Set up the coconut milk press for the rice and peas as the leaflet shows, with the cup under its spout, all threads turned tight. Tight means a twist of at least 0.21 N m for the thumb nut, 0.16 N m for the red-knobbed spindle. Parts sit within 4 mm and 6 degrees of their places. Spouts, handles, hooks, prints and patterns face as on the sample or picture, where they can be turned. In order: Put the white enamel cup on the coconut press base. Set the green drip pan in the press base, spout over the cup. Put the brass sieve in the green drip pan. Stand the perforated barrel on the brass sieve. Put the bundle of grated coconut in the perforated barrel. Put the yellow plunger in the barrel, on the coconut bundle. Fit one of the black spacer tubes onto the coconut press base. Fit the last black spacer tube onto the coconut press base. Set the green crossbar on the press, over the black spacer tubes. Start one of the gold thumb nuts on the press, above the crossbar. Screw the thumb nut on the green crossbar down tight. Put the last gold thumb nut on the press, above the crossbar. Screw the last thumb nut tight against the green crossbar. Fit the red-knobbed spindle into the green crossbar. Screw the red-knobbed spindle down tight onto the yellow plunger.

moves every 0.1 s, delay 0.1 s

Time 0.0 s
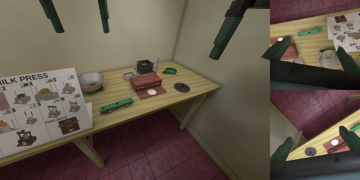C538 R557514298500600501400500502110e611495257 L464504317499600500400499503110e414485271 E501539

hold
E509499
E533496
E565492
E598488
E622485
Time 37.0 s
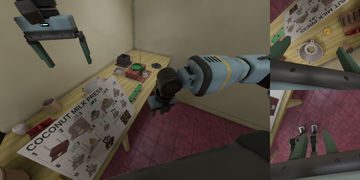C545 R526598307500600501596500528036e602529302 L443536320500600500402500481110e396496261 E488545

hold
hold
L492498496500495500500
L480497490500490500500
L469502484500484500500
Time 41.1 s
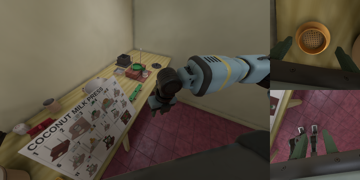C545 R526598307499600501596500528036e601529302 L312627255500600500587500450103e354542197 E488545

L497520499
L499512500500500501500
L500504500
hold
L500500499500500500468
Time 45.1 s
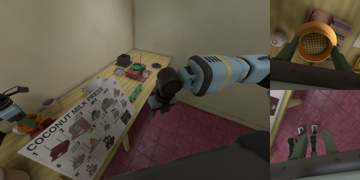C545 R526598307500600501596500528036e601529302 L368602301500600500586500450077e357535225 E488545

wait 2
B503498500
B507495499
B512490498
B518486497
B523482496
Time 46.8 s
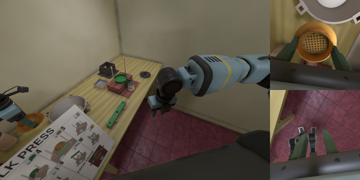C545 R526598307500600501596500528036e600529299 L368602301500600500586500450077e355535221 E488545

B545463492
B544464492
B542465493
B540467493
B537470494
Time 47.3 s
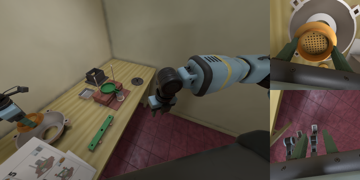C545 R526598307499600501596500528036e600529299 L368602301500600500586500450077e356535222 E488545

B534472494
B530475495
B526478495
B522482496
B518486497
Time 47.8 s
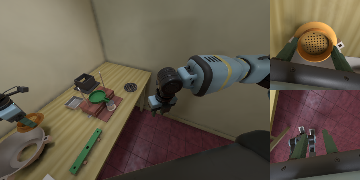C545 R526598307499600501596500528036e600529300 L368602301500600500586500450077e356535223 E488545

B513490498
B507494499
hold
hold
hold
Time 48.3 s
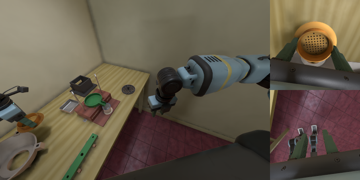C545 R526598307499600501596500528036e601529302 L368602301500600500586500450077e357535225 E488545

hold
hold
hold
hold
L501498500
L504489503500503500500
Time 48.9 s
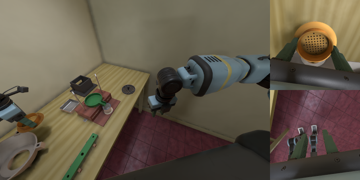C545 R526598307500600501596500528036e601529302 L368602301500600500586500450077e357535225 E488545

L510479508500507500500
L518470514500512500500
L524466518500517500500
L528463522500520500500
L531463525500522500500
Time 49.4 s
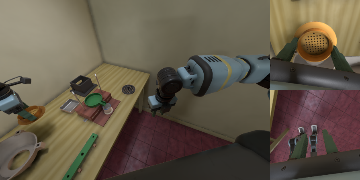C545 R526598307500600501596500528036e601529302 L375590306500600501576500435077e359532230 E488545

L532464526500523500500e515482530
L533465525500523500500e518481529
L533465526501523500500e520482529
L533469526500524500500
L535476528500525500500
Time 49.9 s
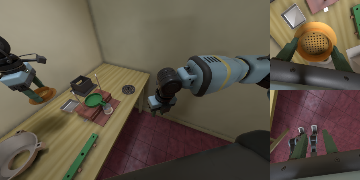C545 R526599307500600501596500528036e601529302 L393571320500600500541500409077e368522247 E488545

L538485530501526500500
L539494530501528500500
L538500530500528500500
L537507530500527501500
L535516528501525501500
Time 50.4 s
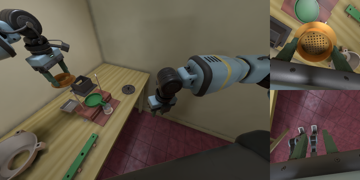C545 R526598307500600501596500528036e601529302 L414564336501600500491500400077e385519265 E488545

L526534521501519500500
L516550513500512500500e511522511
L508555508500506500500e506523508
L504550505501502500500
L502540502501501500500
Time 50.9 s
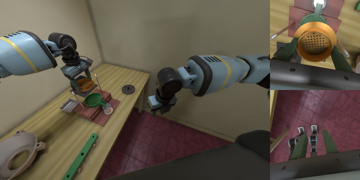C545 R526598307500600501596500528036e601529302 L426584346500600500461500408077e396529275 E488545

L501527500500501500500
L501513500
hold
hold
hold
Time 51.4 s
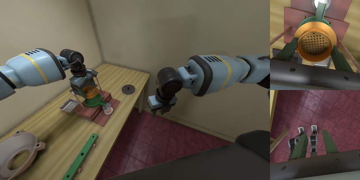C545 R526598307500600501596500528036e601529302 L427597347500600500459500409077e396535276 E488545

L499506500
L499515501
L499524501
L500528501
L500530500
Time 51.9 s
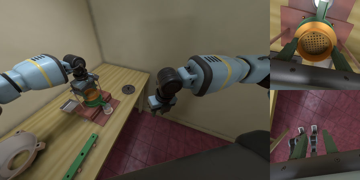C545 R526598307500600501596500528036e601529302 L427605347500600500459500409077e397538277 E488545

L499528500
L499522500
L500515499
L501506500
hold
